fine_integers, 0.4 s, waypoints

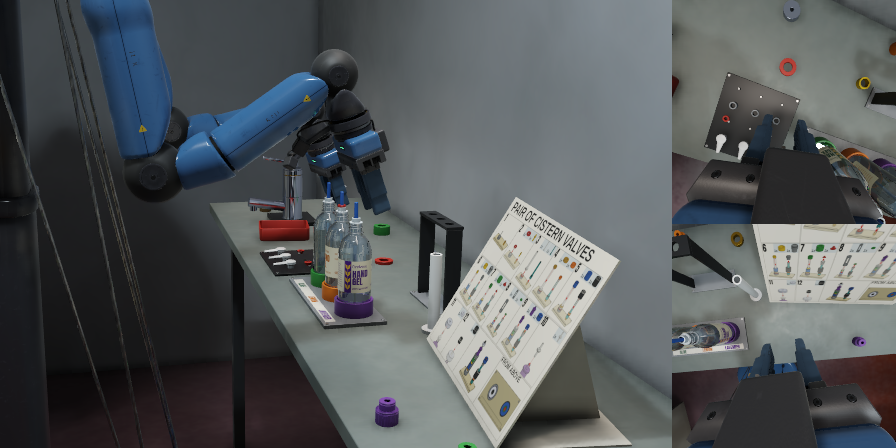R 486 -249 1091, 34 2 -94, 7 -100 0, 32. L 573 302 983, 34 6 -94, 18 -98 1, 33. Base. Camera 49 -1604 1383, 26 94 -23, 97 -26 2
48563,-24918,109118,-30843,-1014,-5337,3233,57263,30165,98327,-30561,-2745,-5426,3295,0,0,0

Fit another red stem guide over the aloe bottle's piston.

48542,-24936,109125,-30847,-1013,-5339,3233,52442,42151,88954,-30325,-3783,-5348,3295,-6,-6,-1
